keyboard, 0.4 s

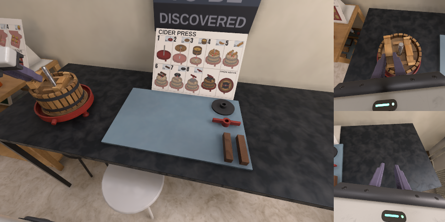R 543 295 201, 33 75 58, 87 0 -50, 34. L -494 305 463, -7 81 58, 99 0 12, 23. Base. Head 12 46. Camera 494, 0 72 70, 100 0 0

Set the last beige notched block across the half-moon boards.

L> d2 f8 x23
